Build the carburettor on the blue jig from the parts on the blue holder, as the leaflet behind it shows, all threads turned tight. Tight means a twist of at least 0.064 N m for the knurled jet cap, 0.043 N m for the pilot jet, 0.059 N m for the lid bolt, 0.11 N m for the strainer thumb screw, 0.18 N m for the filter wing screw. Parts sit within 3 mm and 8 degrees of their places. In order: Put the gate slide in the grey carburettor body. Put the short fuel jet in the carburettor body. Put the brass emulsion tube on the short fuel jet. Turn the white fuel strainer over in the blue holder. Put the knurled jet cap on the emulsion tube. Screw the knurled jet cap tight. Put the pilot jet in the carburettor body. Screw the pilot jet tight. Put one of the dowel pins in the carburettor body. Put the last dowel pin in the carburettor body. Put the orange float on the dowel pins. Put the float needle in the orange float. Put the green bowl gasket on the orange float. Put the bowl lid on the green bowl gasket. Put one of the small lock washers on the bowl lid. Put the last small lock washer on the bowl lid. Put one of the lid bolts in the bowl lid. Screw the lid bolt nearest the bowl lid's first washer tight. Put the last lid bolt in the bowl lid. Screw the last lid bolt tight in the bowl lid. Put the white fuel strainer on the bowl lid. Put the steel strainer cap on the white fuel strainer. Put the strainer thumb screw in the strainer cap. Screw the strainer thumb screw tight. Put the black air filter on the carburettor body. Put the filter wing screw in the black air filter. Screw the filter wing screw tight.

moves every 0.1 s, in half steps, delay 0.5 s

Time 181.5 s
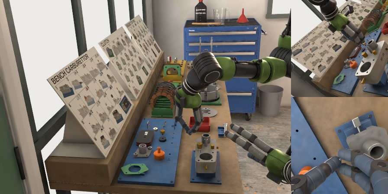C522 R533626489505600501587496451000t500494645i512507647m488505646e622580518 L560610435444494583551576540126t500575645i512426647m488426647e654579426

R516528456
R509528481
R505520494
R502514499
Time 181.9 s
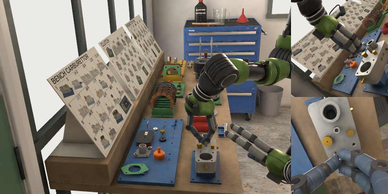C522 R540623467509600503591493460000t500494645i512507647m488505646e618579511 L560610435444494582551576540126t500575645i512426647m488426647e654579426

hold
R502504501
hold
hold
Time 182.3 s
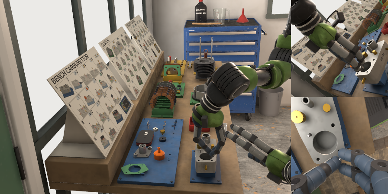C522 R543627456511599502592491462000t500494645i512507647m488505646e617578507 L560610435444494583551576540126t500575645i512426647m488426647e654579425

hold
R502500501501502502500
R502502501499502502500
hold
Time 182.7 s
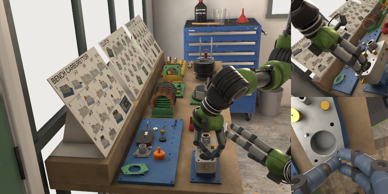C522 R543629456511599502592491463000t500494645i512507647m488505646e617578508 L560610435444494583551576540126t500575645i512426647m488426647e654579425

R501504502
R501508502
R501510502
R502508501
R502504501
hold
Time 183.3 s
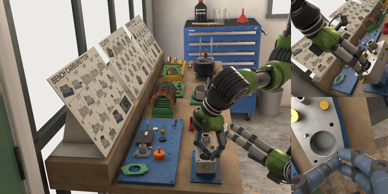C522 R543630456510600501592491462000t500494645i512507647m488505646e617578508 L560610435444494583551576540126t500575645i512426647m488426647e654579426

hold
hold
R502500501
R502502501
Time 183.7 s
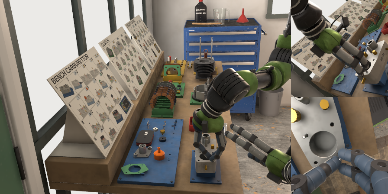C522 R543631456510600501592491462000t500494645i512507647m488505646e617578508 L560610435444494583551576540126t500575645i512426647m488426647e654579426

hold
R502502501t500502499m500499500
Rt500501500i500499500
Rt500499500i500501500m500501500
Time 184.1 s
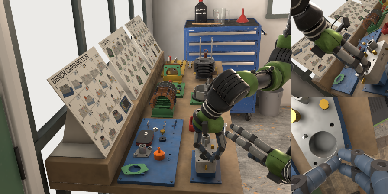C522 R543631456510600501592491462000t500494645i512507647m488505646e617578508 L560610435444494583551576540126t500575645i512426647m488426647e654579426

Rt500498500i500502500m500503500
Rt500496500i500503500m500504500
Rt500495500i500504500m500505500
Rt500493500i500507500m500506501
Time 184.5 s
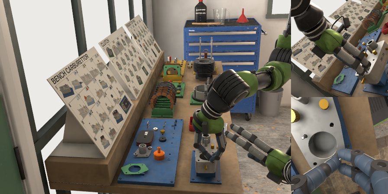C522 R543632456510600501592491462000t500494645i512507647m488505646e617578508 L560610435444494583551576540126t500575645i512426647m488426647e654579426

Ri500505500m500505501
Ri500503499m500504501
hold
Rm500502500
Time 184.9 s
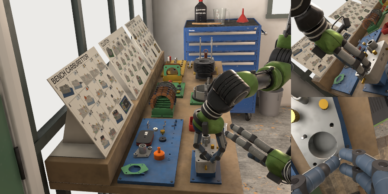C522 R543632456510600501592491462000t500492645i512509647m488507646e617578508 L560610435444494583551576540126t500575645i512426647m488426647e654579426

R501492502
R499486502t500497500i500503500m500503500
R487476512501502502500m500503500
R472472525501506502500
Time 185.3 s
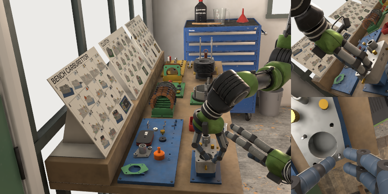C522 R543632456510600501592491462011t500485645i512514647m488513647e617578508 L560610435444494583551576540126t500575645i512426647m488426647e654579426

R444474545501514504500
R422484562502524506500
R405494575500530508500
R399502581501536510500
R397508584501536510500
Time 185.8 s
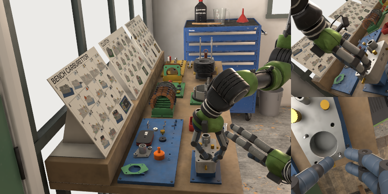C522 R543630457510600501592492462016t500483645i512516646m488516647e617578508 L560610435444494583551576540126t500575645i512426647m488426647e654579426

R399512581501536510500
R399516581503534510500
R402520580502532508500
R418522568502522506500
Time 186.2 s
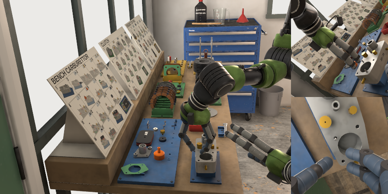C522 R532628464507600501588494453018t500482645i512517646m488517647e612577508 L560610435444494582551576540126t500575645i512426647m488426647e654579425

R438522553501514504500
R463516531
R482508518
hold
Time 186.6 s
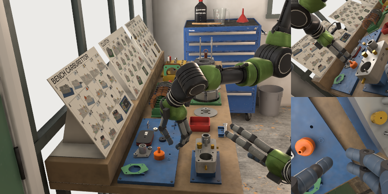C522 R516629477503600500577498437018t500482645i512517646m488517647e604574507 L560610435444494583551576540126t500575645i512426647m488426647e654579426

hold
hold
hold
R502510499
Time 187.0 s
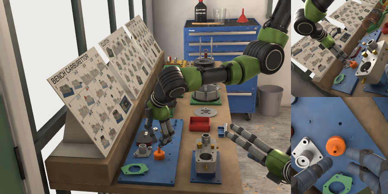C522 R504633486501600500570500429018t500482645i512517646m488517647e595571507 L560610435444494583551576540126t500575645i512426647m488426647e654579426

R503522497
R503530497
R504530499
R502524499499500502500
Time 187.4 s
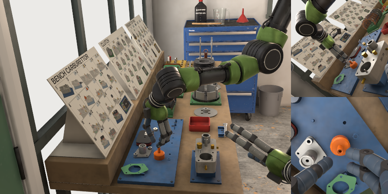C522 R503633487500600500570500429018t500482645i512517646m488517647e595571508 L560610435444494583551576540126t500575645i512426647m488426647e654579426

R502518499
R502510501
hold
R502502501
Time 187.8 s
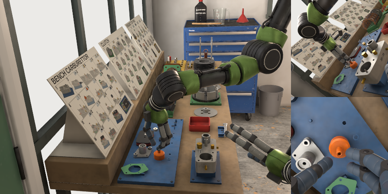C522 R503637486500600501570500429018t500482645i512517646m488517647e595570507 L560610435444494583551576540126t500575645i512426647m488426647e654579426

Rt500504500i500496500m500496500
Rt500505500m500495500
Ri500495500m500495500
Rt500505500i500495500m500495500
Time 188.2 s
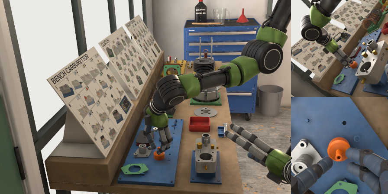C522 R503640486500600500570500429018t500482645i512517646m488517647e595570507 L560610435444494583551576540126t500575645i512426647m488426647e654579426

Rt500505500i500495500m500495500
Rt500505500i500495500m500495500
Rt500501500i500499500m500495500
Rt500501500m500497500
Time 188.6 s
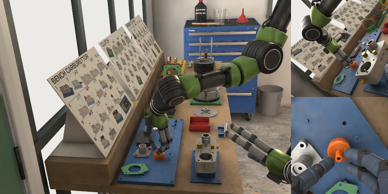C522 R503640486499600500570500429011t500485645i512514646m488514647e595571507 L560610435444494583551576540126t500575645i512426647m488426647e654579426

Rt500504498i500496498m500498499
Rt500508497i500493498m500497498
R502498501t500509496i500492497m500496497
R502492501i500492497
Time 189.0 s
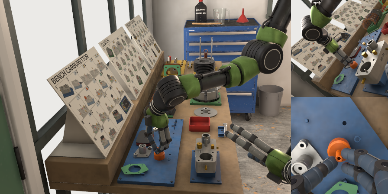C522 R503640486499600500570500429003t500490646i512511647m488508647e595571507 L560610435444494583551576540126t500575645i512426647m488426647e654579426

R502486501i500490496m500497499
R502476501
R502470501
R502474501
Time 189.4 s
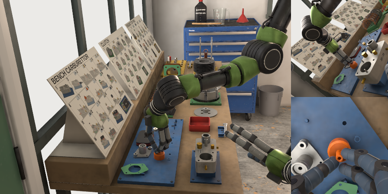C522 R503640486499600500570500429000t500492645i512511647m488504645e595571507 L560610435444494583551576540126t500575645i512426647m488426647e654579426

hold
hold
hold
hold
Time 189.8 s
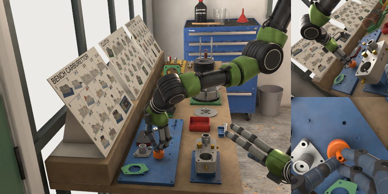C522 R503638486499600500570500429000t500493644i512511647m488503645e595571507 L560610435444494583551576540126t500575645i512426647m488426647e654579426

R510482493
R525464485499498498500
R547446470499498496500
R568436455500496494500
R586436444500496494500
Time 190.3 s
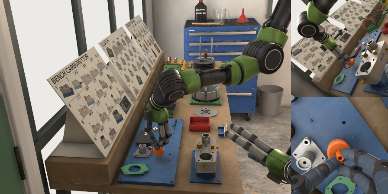C522 R504635486499600500570500429000t500493644i512511647m488503645e595571508 L560610435444494583551576540126t500575645i512426647m488426647e654579426

R594438437500496492500
R600446436499496490500
R601454433499496490500
R605470432499494490500
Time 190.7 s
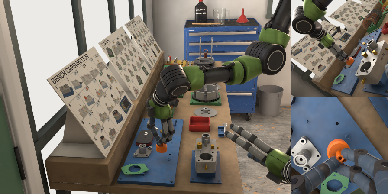C522 R507630483500600500571500429000t500493644i512511647m488503645e598572508 L560610435444494583551576540126t500575645i512426647m488426647e654579426

R601484433
R583506447498496494500t500505498i500489495
R558522464
R532524482
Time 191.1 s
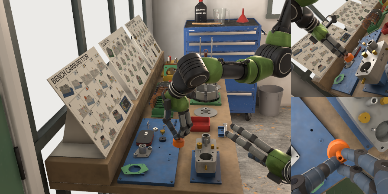C522 R522621474504600500572497431000t500493644i512511647m488503645e605574507 L560610435444494583551576540126t500575645i512426647m488426647e654579426

R517516493
R506506498499500498500
hold
hold
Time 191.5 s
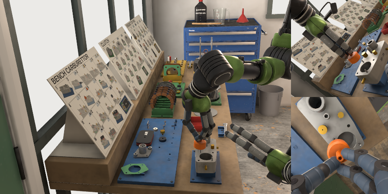C522 R536619464507600500574494433000t500492644i512511647m488503645e611576506 L560610435444494583551576540126t500575645i512426647m488426647e654579426

hold
R502508501
R504516501
R504520501
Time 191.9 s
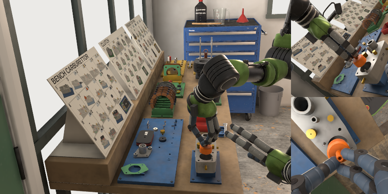C522 R539622462509600499574493433000t500492645i512510647m488503645e613577506 L560610435444494583551576540126t500575645i512426647m488426647e654579426

R502518499
R502516501
R502516501
R502522501
R502528501
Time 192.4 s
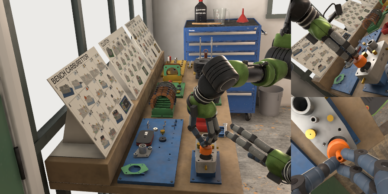C522 R539623462509600499574493433000t500492645i512510647m488503645e613577506 L560610435444494583551576540126t500575645i512426647m488426647e654579426

R502534501
R502534501
R502526501
hold
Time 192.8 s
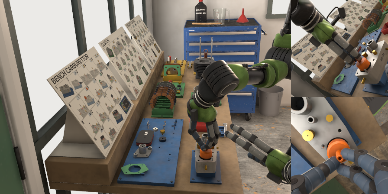C522 R539626462509600499574493433000t500492645i512510647m488503645e613577506 L560610435444494583551576540126t500575645i512426647m488426647e654579426

hold
hold
hold
Rt500504499i500492497
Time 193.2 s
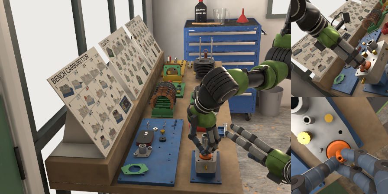C522 R539630462509600499574493433000t500492645i512510647m488503645e613577506 L560610435444494583551576540126t500575645i512426647m488426647e654579426

Rt500501500i500497499m500499500
Rt500499500i500501500m500501500
Rt500498500i500502500m500503500
Rt500497500i500503500m500504500
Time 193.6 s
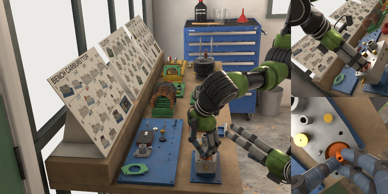C522 R540632462509600499574493433000t500492645i512510647m488503645e614577507 L560610435444494583551576540126t500575645i512426647m488426647e654579426

Rt500496499i500504499m500505500
Rt500494500i500505500m500509501
Ri500502500m500509502
Ri500501500
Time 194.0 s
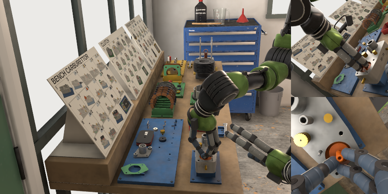C522 R539632462509600499574493433000t500491645i512512647m488503645e614577507 L560610435444494583551576540126t500575645i512426647m488426647e654579426

Rm500505501
R501498502
R500492500t500498500
R501482502t500499500i500499500m500499500
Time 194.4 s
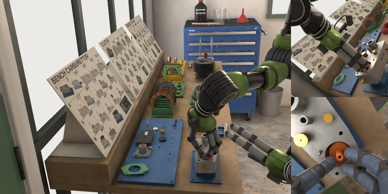C522 R540632462509600499574493433010t500486645i512516647m488509645e614577507 L560610435444494583551576540126t500575645i512426647m488426647e654579426

R500464508m500499500
R497450520t500501500
R492444550501502502500
R484446582
R478464611501504504500
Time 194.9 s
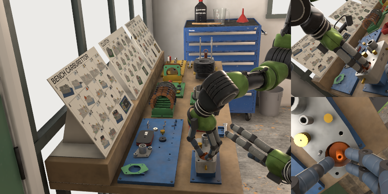C522 R539632462509600499574493433015t500484645i512516647m488516646e614577507 L560610435444494583551576540126t500575645i512426647m488426647e654579426

R474482626501504504500
R472502633502504506500
R472512633502504506500
R474522632502504506500
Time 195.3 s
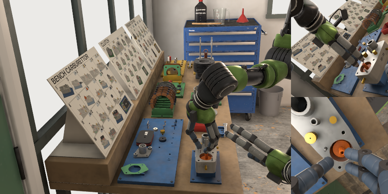C522 R539626465509600499574493433014t500484645i512515647m488515646e614577507 L560610435444494583551576540126t500575645i512426647m488426647e654579426

R473528631502504506500
R473534631502504506500
R473538631502504506500
R475542628502504506500
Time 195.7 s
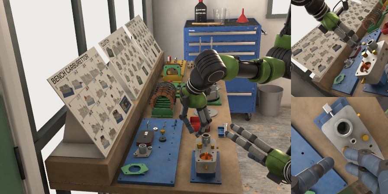C522 R534622482507600499573494431014t500484645i512515647m488515646e617579514 L560610435444494583551576540126t500575645i512426647m488426647e654579426

R475544628502504506500
R474548626502504506500
R474550620502504506500
R479546602
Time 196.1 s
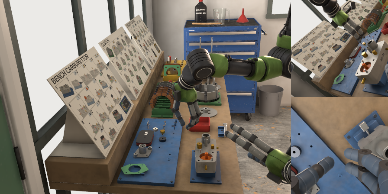C522 R530626503504600499571496430014t500484645i512515647m488515646e621580519 L560610435444494583551576540126t500575645i512426647m488426647e654579426

R485538577
R492524546
R497512524
R500504508
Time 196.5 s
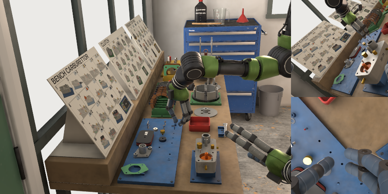C522 R524634525502600499570498428014t500484645i512515647m488515646e621580523 L560610435444494583551576540126t500575645i512426647m488426647e654579426

hold
hold
R502512499
R502522499
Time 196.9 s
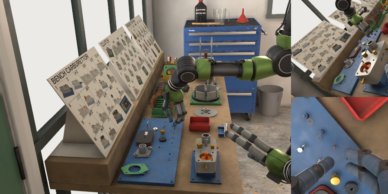C522 R522639536501600500569499428014t500484645i512515647m488515646e620580524 L560610435444494583551576540126t500575645i512426647m488426647e654579426

R502532499
R502532499
R502526499
R502518499
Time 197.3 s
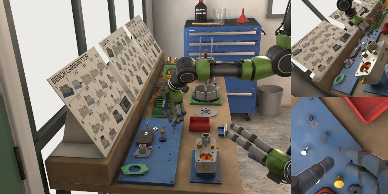C522 R521640538500600500569500428014t500484645i512515647m488515646e620580525 L560610435444494583551576540126t500575645i512426647m488426647e654579426

R502510499
hold
hold
Rt500503500i500496500m500497500
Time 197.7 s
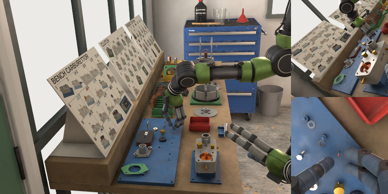C522 R521645538500600500569500428014t500484645i512515647m488515646e620580525 L560610435444494583551576540126t500575645i512426647m488426647e654579426

Rt500504500i500495500m500496500
Rt500504500i500495500m500496500
Rt500504500i500495500m500496500
Rt500504500i500495500m500496500
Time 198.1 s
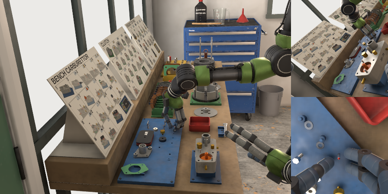C522 R521647537500600500569500428014t500484645i512515647m488515646e619580525 L560610435444494583551576540126t500575645i512426647m488426647e654579426

Rt500504500i500495500m500496500
Rt500504500i500495500m500495500
Rt500504500m500495500
Rt500502499i500498499m500499499
Ri500498498
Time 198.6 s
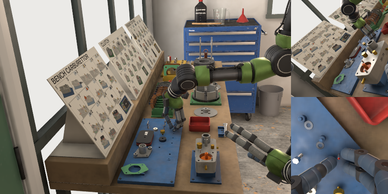C522 R521647537500600500569500428005t500488645i512510647m488511646e619580525 L560610435444494583551576540126t500575645i512426647m488426647e654579426

R502498499t500503499i500495498m500499499
R502492499m500498500
R502486499
R502476499t500503499
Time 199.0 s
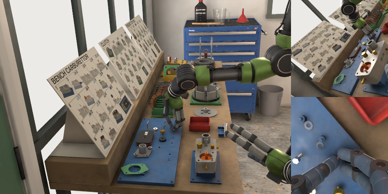C522 R521647537500600500569500428000t500492645i512506647m488506647e619580525 L560610435444494583551576540126t500575645i512426647m488426647e654579426

R502472499
R502476499
R502484499
hold
